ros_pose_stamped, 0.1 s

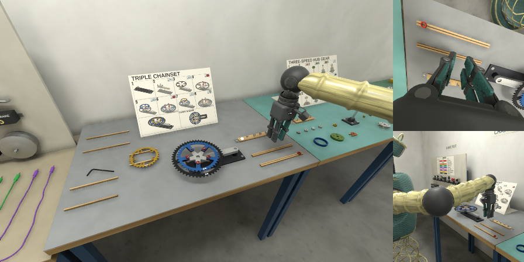R 716 -289 954, 0 0 -100, -38 92 0, 22. Base. Camera 138 4 1383, 81 5 -59, 6 -100 0
pose: {position: {x: 0.7160, y: -0.2894, z: 0.9544}, orientation: {x: -0.196, y: 0.981, z: 0.001, w: 0.001}}
gripper: {position: 0.0220}
base: {forward: 0.0000, left: 0.0000, turn_left: 0.000}

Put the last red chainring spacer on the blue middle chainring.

pose: {position: {x: 0.7237, y: -0.3525, z: 0.9538}, orientation: {x: -0.196, y: 0.981, z: -0.002, w: 0.001}}
